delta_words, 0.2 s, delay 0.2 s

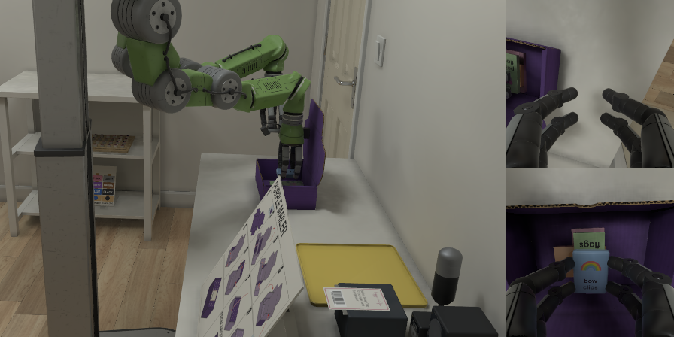R 138 615 1669, 0 100 -1, -8 1 100, 38, tips 19 -25 146, 18 29 146, -18 28 146, -18 -26 146. L 91 547 1881, 3 99 -10, -27 10 96, 31, tips 18 23 147, 18 -23 147, -18 -23 147, -18 23 147. Base. Camera 689, 2 34 94, 100 -5 0

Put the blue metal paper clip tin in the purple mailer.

R down 29 tipaway 0 close 15t500518494i500473491m500473491r500526491 L right 0 close 1t500500500i500500500m500500500r500500500 B500500500
